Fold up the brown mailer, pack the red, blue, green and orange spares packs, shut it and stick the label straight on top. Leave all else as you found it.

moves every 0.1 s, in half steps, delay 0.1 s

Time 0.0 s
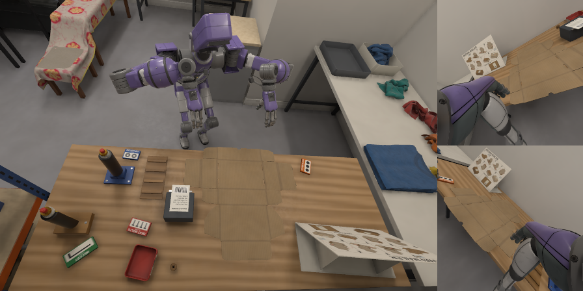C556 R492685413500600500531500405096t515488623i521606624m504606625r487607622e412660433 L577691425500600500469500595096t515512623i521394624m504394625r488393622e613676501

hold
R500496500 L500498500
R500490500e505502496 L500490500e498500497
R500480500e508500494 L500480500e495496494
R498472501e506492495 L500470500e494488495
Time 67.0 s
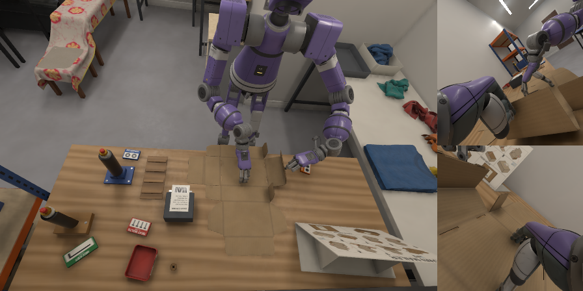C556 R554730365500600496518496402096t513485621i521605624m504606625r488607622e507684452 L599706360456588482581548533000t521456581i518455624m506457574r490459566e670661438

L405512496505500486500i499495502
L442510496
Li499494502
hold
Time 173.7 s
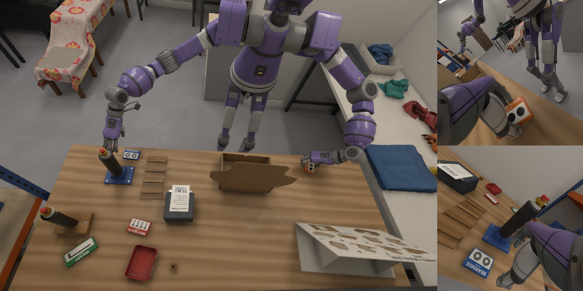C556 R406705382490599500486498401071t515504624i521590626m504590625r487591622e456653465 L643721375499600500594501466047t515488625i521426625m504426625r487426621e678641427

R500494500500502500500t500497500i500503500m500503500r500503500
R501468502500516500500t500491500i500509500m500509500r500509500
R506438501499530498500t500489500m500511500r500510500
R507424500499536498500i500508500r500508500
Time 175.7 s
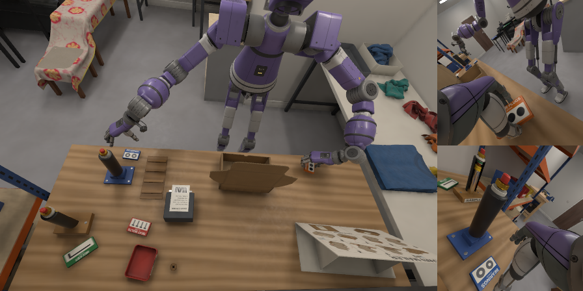C556 R412704383497600502404498472094t515492624i521602626m504602625r487602622e466663459 L643721375499600500594501466047t515488625i521426625m504426625r487426621e678641427

R508548501498538497500
R506546501499538498500
R506550498499534498500
R503564488500520500500
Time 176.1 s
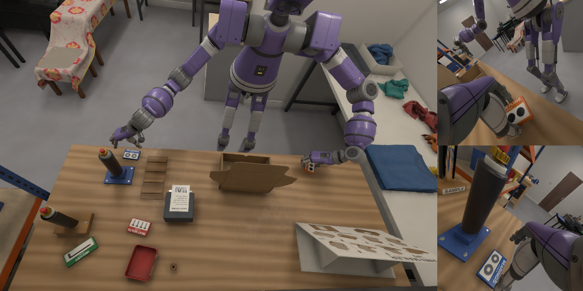C556 R414716383499600500400499504094t515492624i521602626m504602625r487602622e473666449 L643721375499600500594501466047t514488625i522426626m504426625r487425622e678641427

R502576479500508500500t500502500m500497500r500498500
R500562483t500508500i500494500m500492500r500492500
R500538493t500511500i500491500m500488500r500489500
R500518500t500511500i500490499m500488500r500489500
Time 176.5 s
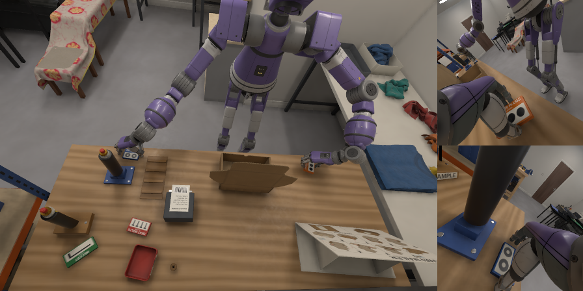C556 R414729379500600500400500510084t515498625i521597626m504596625r487597622e476665441 L643721375499600500594501466047t514488625i522426626m504426625r487425622e678641427

Rt500505500i500491499m500495500r500496500
Rt500505500i500496500m500495500r500495500
Rt500502500i500499500m500499500r501500500
Rt500507500i500498500m500498500 Lt501486498
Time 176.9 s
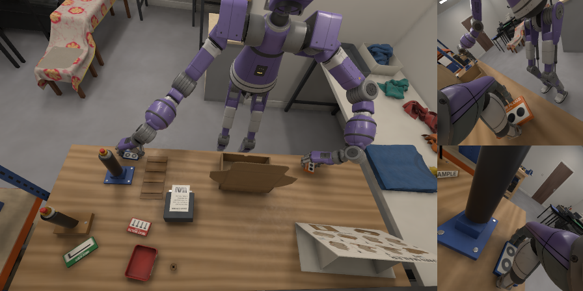C556 R414730379499600500400499510073t515502624i521590625m504590625r487589622e476665441 L644721375499600500594501466047t514488625i522426626m504426625r487425622e678641427

Rt500512500i500495500m500497500r500499500
Rt500514500i500494500m500496500
hold
Rt501514500i500492500m500495500
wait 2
R501468512 L474484495500484500500
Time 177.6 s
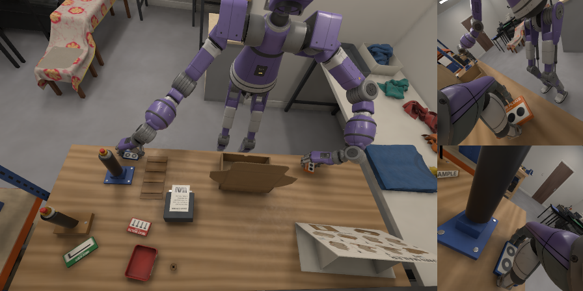C556 R414730379499600500400499510071t515503624i521589625m504590625r487590622e476665441 L644721375499600500594501466047t515488624i522426626m504425625r487425622e678641427

R502434519 L447470489500468500500
R499440516 L434462489500460500500e517478510
R500476507 L434466492500460500500
L436466488500462500500
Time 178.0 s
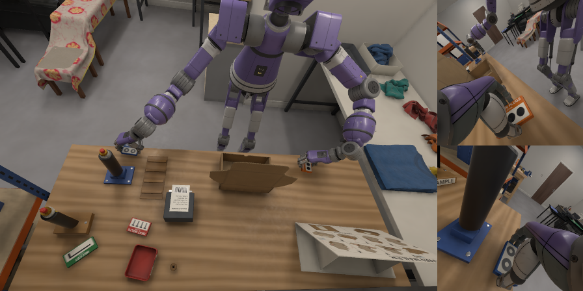C556 R414721382499600500400499510070t515504624i521589625m504589625r487590622e474667447 L633715373499600500599501488047t515488624i522426626m504425625r487425622e681637429

R499498498 L436466488501462502500
L434468489500460503500
L436470491498460501500
L437476489500462500500
